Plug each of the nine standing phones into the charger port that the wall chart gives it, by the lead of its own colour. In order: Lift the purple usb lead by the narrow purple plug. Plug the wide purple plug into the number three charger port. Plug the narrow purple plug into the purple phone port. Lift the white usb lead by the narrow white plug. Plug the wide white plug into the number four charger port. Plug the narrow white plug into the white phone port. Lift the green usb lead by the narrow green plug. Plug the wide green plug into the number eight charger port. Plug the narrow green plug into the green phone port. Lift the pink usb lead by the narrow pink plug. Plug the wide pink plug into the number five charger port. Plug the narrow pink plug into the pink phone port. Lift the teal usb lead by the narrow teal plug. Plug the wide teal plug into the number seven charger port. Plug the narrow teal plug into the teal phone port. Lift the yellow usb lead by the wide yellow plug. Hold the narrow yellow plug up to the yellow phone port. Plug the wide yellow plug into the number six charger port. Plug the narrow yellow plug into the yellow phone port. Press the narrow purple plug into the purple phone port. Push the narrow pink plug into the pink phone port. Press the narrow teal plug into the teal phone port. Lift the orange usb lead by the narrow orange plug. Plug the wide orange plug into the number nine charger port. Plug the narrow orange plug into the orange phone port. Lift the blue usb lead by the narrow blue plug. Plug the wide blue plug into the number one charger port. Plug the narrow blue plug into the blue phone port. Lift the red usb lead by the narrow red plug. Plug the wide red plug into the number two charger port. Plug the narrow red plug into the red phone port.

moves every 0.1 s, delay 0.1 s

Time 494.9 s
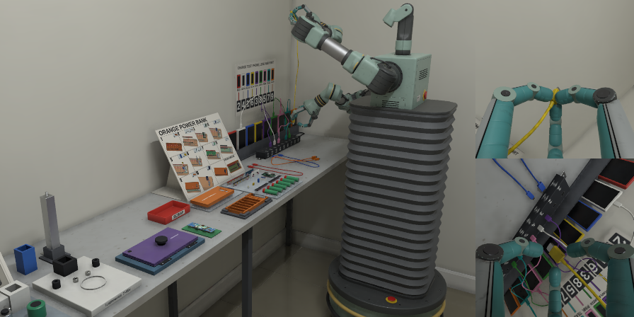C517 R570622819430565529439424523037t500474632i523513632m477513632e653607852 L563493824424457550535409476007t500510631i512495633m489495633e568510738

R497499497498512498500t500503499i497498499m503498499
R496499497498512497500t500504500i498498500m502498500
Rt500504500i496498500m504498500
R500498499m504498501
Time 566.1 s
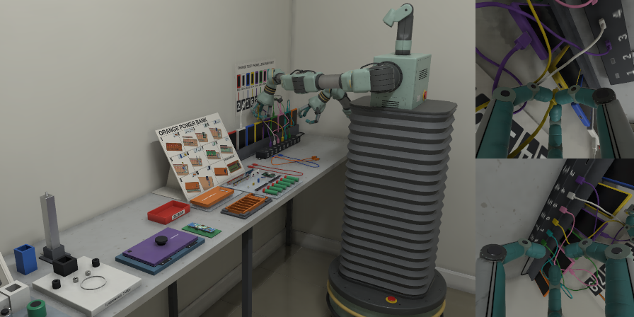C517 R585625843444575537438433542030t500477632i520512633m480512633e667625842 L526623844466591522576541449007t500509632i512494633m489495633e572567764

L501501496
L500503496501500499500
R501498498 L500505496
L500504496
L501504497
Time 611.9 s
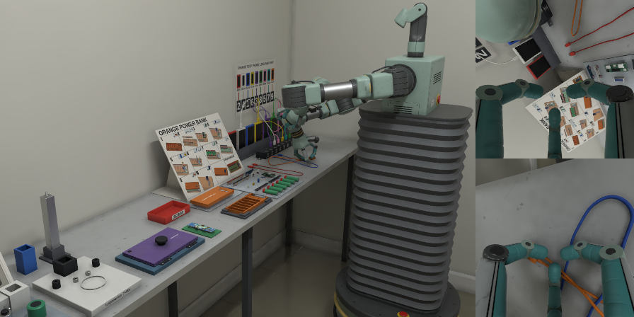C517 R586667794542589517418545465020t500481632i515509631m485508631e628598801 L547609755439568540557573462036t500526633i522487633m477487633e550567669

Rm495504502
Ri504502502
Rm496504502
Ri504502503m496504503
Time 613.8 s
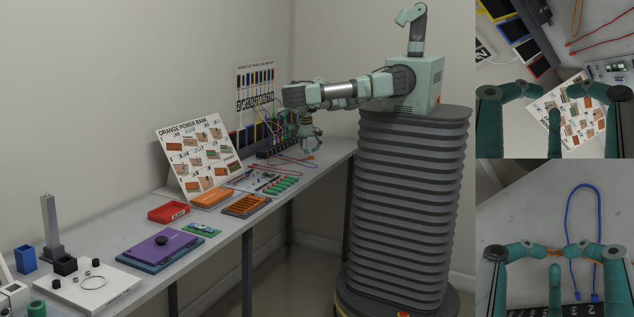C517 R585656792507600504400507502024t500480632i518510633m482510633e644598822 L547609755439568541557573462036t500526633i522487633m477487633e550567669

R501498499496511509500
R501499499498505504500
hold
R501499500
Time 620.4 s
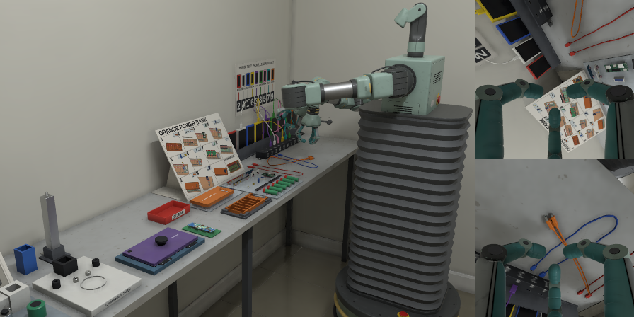C517 R585648801490599504448498415027t500478632i519511633m482510633e654600829 L547609755439568540557573462036t500526633i522487633m477487633e550567669

R510532513
hold
hold
hold
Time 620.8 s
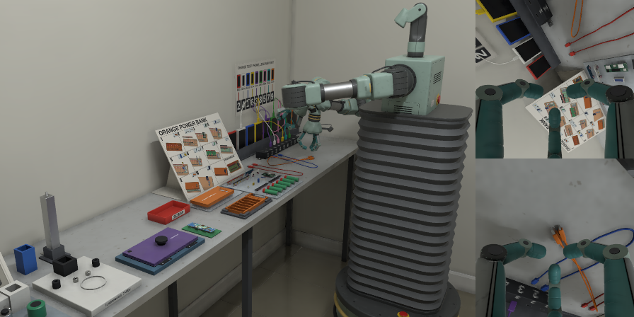C517 R588656804490599503449497414027t500478632i519511633m482510633e659606828 L547609755439568540557573462036t500526633i522487633m477487633e550567669

R501499499
R500496498
R497479492e489492499
R493463486
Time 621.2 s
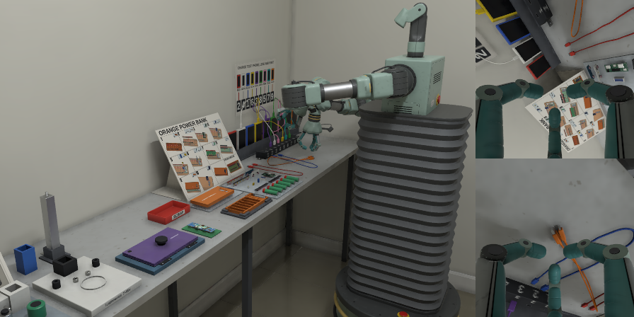C517 R587655803490599503449497414027t500478632i519511633m482510633e658605828 L547609755439568540557573462036t500526633i522487633m477487633e550567669

R494465487
hold
R500494498
hold
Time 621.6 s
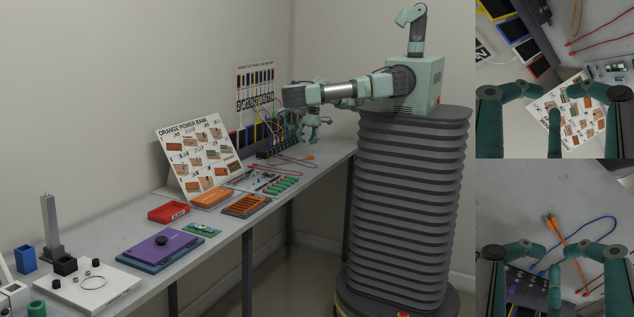C517 R585646800490599503449497414027t500478632i519511633m482510633e654600829 L547609755439568540557573462036t500526633i522487633m477487633e550567669

hold
R506518507500501500500
R510535514500503500500
R511535514
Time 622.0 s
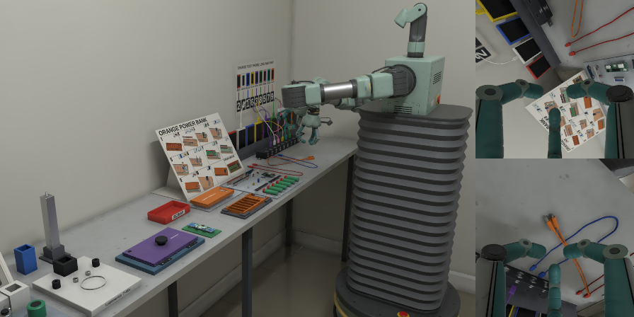C517 R587651802490599503448497414027t500478632i519511633m482510633e656603829 L547609755439568540557573462036t500526633i522487633m477487633e550567669

hold
hold
hold
hold
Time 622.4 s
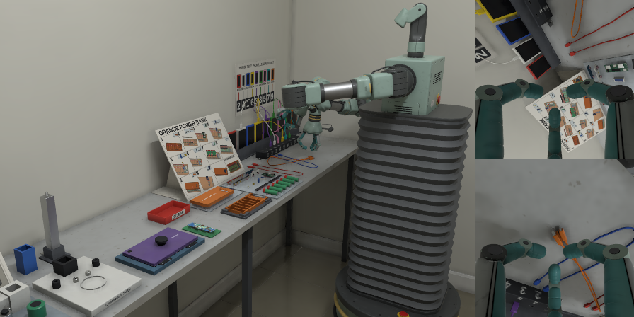C517 R588656804490599503447497415027t500478632i519511633m482510633e659606828 L547609755439568540557573462036t500526633i522487633m477487633e550567669

hold
R496479492
R493463486
R493463486
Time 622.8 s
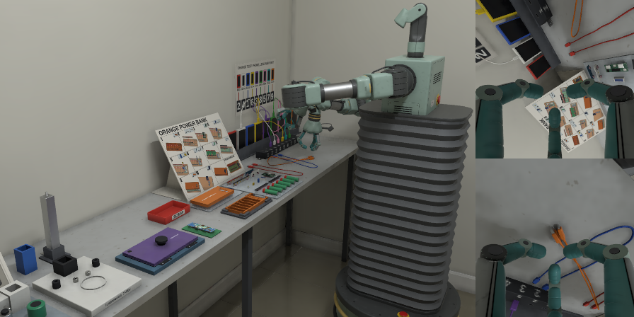C517 R587651802490599503447497415027t500478632i519511633m482510633e656603829 L547609755439568540557573462036t500526633i522487633m477487633e550567669

R497480492
hold
hold
hold
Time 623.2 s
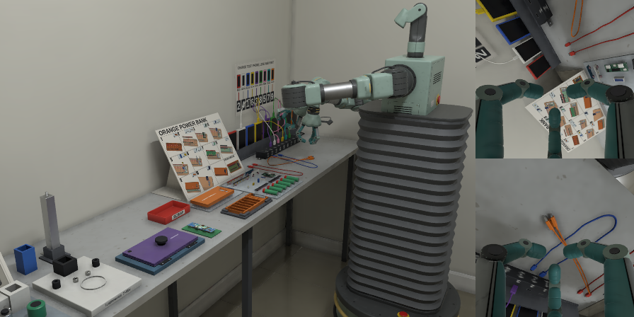C517 R586646800490599503447497415027t500478632i519511633m482510633e654599830 L547609755439568540557573462036t500526633i522487633m477487633e550567669

R506518508500501500500e509516495
R510534514e518527493
R511534514
R506517508
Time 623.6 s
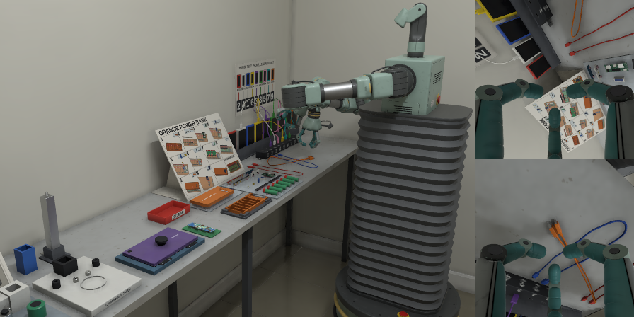C517 R588655804490599503446497416027t500478632i519511633m482510633e658606828 L547609755439568540557573462036t500526633i522487633m477487633e550567669

hold
hold
hold
hold
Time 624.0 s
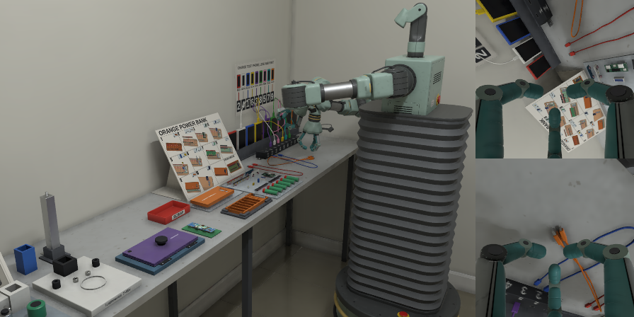C517 R588656804490599503446497416027t500478632i519511633m482510633e659607828 L547609755439568540557573462036t500526633i522487633m477487633e550567669

R497479492
R493463486
R492463486
hold
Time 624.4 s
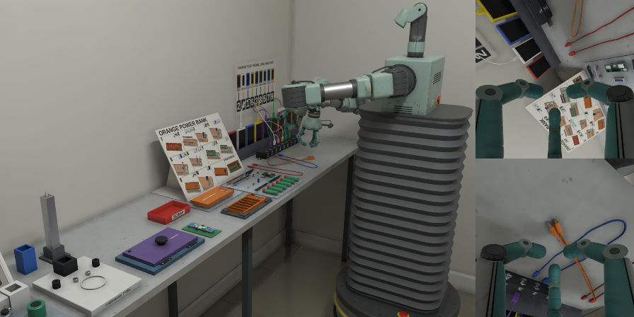C517 R586647801490599503446497416027t500478632i519511633m482510633e654601829 L547609755439568540557573462036t500526633i522487633m477487633e550567669

hold
hold
hold
R504512508499503496500t500496500i504502500m496503500
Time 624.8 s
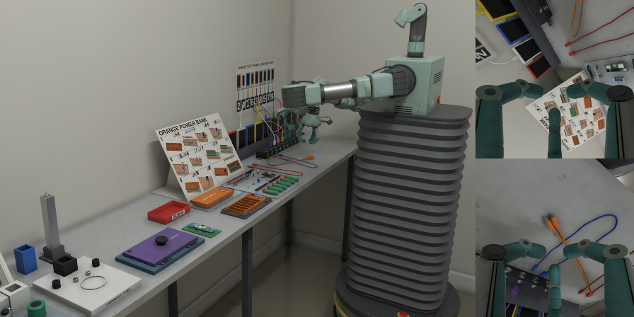C517 R586646801490599503446497416027t500478632i519511633m482510633e654600829 L547609755439568540557573462036t500526633i522487633m477487633e550567669

R507525515498504493500
R508537517497505492500
R506538514498504494500e505520488
R504533508e503520487
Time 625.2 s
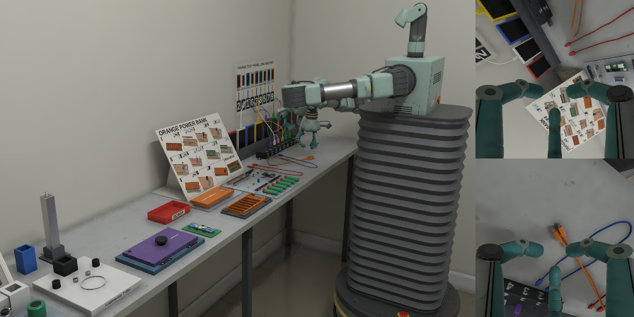C517 R588657805499600501442500419035t500474632i522513633m478513633e655604827 L547609755439568540557573462036t500526633i522487633m477487633e550567669

R503525504500501498500e502516488
R502515501
R502506500500500500500
hold
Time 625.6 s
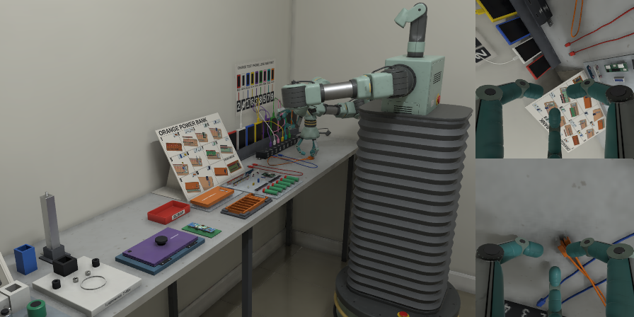C517 R588664806501600500441501419036t500474632i523513633m478513633e656608825 L547609755439568540557573462036t500526633i522487633m477487633e550567669

hold
R500500500
R500502500
R500504500
R500504500499500501500
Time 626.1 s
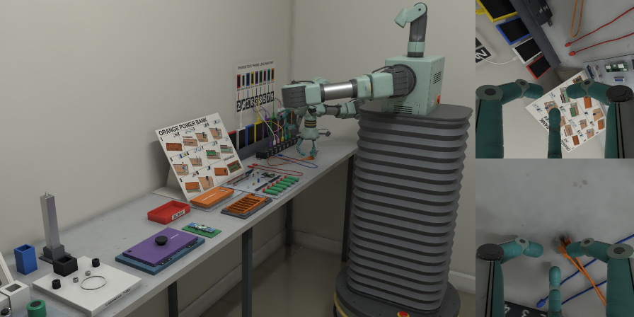C517 R588665807500600500441500419036t500474632i523513633m478513633e656609824 L547609755439568540557573462036t500526633i522487633m477487633e550567669

hold
hold
hold
hold
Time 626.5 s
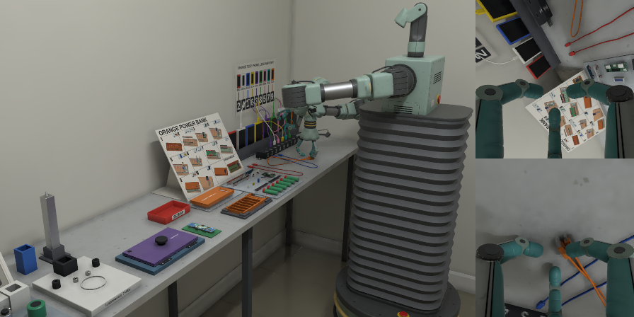C517 R588666807499600499441499419035t500474632i523512632m478513633e657609824 L547609755439568540557573462036t500526633i522487633m477487633e550567669

R501500499i500502501
R502500497
R503499495i500502502
R504499493
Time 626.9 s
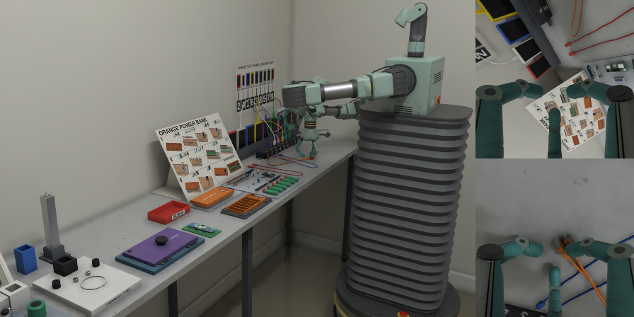C517 R588666806499600499441499419035t500474632i522512632m478513633e657609824 L547609755439568540557573462036t500526633i522487633m477487633e550567669

R505499492
R505499492i502503502
R505497493i502503502
R504495495
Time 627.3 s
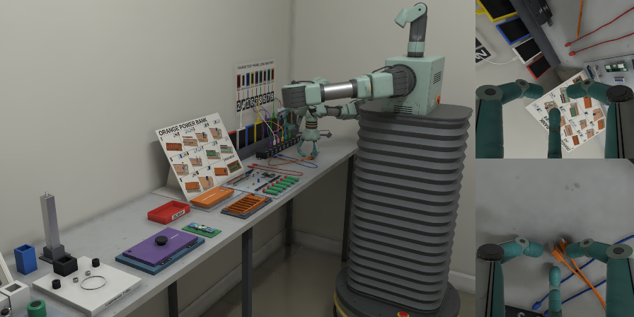C517 R589665803499600499441499419036t500474632i522514633m478513633e657610824 L547609755439568540557573462036t500526633i522487633m477487633e550567669

R502492497i501500500
R501491499i500499499
Ri500498499
R502496500
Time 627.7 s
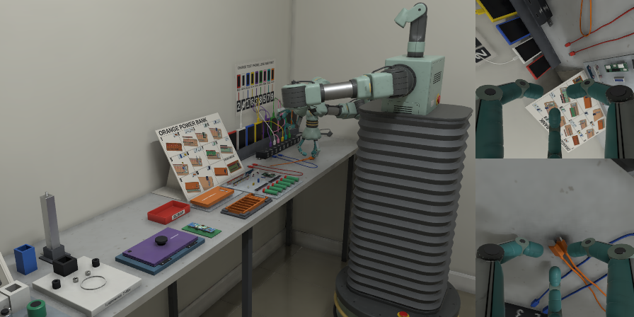C517 R589663803499600499441499419036t500474632i523514633m478513633e657609825 L547609755439568540557573462036t500526633i522487633m477487633e550567669

hold
hold
hold
hold
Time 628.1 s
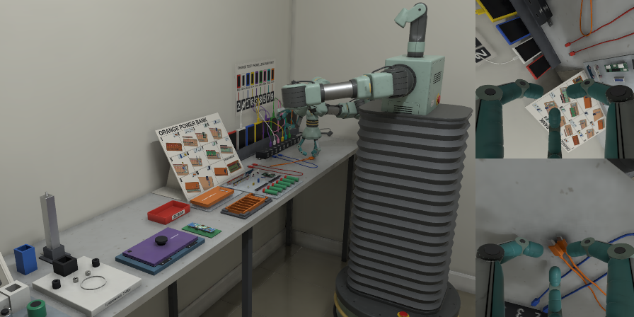C517 R590663803499600499441499419036t500474632i523513633m478513633e657608825 L547609755439568540557573462036t500526633i522487633m477487633e550567669

hold
hold
hold
R497499500
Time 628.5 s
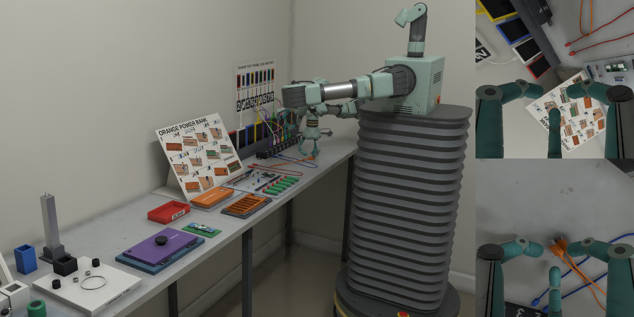C517 R590663803499600499441499419036t500474632i523513633m478513633e657608825 L547609755439568540557573462036t500526633i522487633m477487633e550567669

R492500500
R485502501
R482504502
R485506503
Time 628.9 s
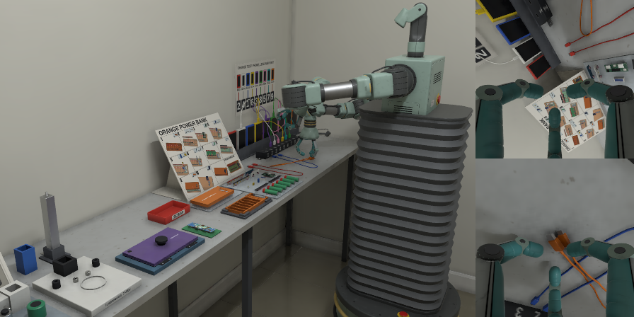C517 R585664803500600499441499419036t500474632i523513633m478513633e653608822 L547609755439568540557573462036t500526633i522487633m477487633e550567669

R491507504
R496507505
R498506506
R498503508
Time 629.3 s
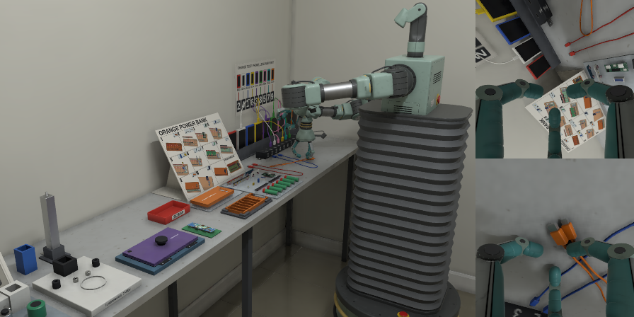C517 R582667805500600499441499419036t500474632i523513633m478513633e651609820 L547609755439568540557573462036t500526633i522487633m477487633e550567669

R497502511i499500500
R495500515
R493499518
R492499520
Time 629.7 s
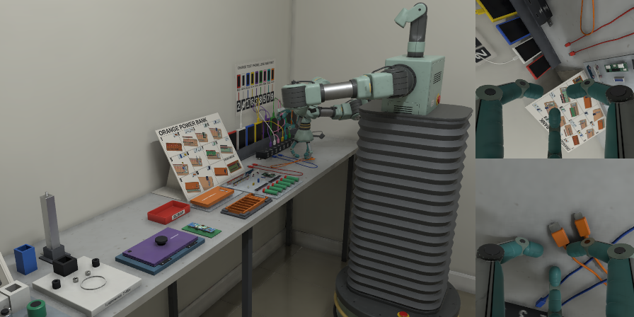C517 R580668810500600499441499419036t500474632i523513633m478513633e651608820 L547609755439568540557573462036t500526633i522487633m477487633e550567669

R493498519
R495492514
R499484507t500504500m504498500
R507477494t500501500i498498499m503498499
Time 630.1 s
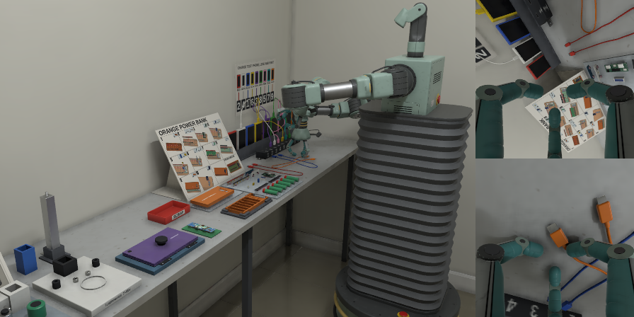C517 R578666815500600499441499419035t500475632i522513633m478513633e649605821 L547609755439568540557573462036t500526633i522487633m477487633e550567669

R516473482t500503498i495497497m506496497
R526475470t500499500i499499499m501499499
R531480465t500502499i497499499m503498498
R530488467t500501501i499500501m499500501
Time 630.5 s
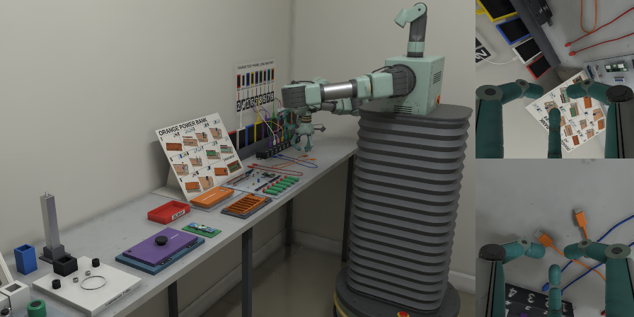C517 R585658807499600500441499419029t500476632i520511631m482510631e653604826 L547609755439568540557573462036t500526633i522487633m477487633e550567669

R525493474t500501500m501499500e508504503
R516497484500500499500t500502499i496498499m504498499
Rt500501500i500499500m501500500
Rt500503499i497498499m503499499
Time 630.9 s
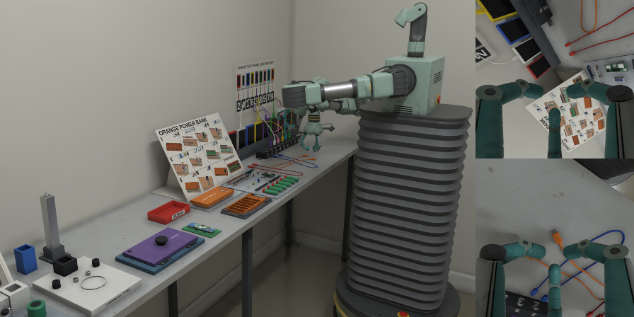C517 R591656800499600500441500419023t500479631i517510631m484509631e656605827 L547609755439568540557573462036t500526633i522487633m477487633e550567669

Rt500500501i501501501m497502501
hold
R501500500
R502510500500503500500m498501501
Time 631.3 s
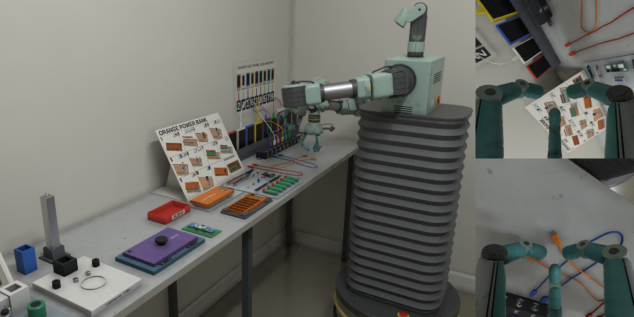C517 R591656800500600500442500419026t500479632i518511632m482511632e656605827 L547609755439568540557573462036t500526633i522487633m477487633e550567669

R502521500500507500500i501500501
R503526500500507500500
R502524500500505500500
R502519501
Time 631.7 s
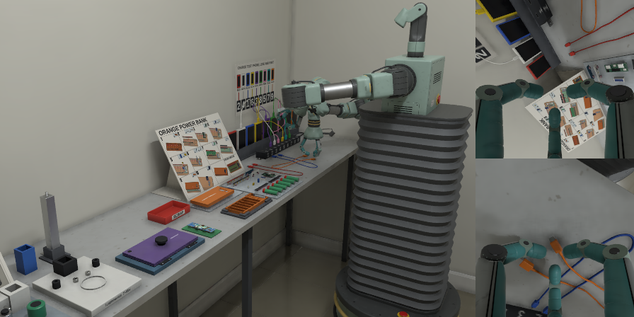C517 R591664800500600500436500423027t500479632i519511633m481511632e657610824 L547609755439568540557573462036t500526633i522487633m477487633e550567669

R501514500
R501508500
hold
hold
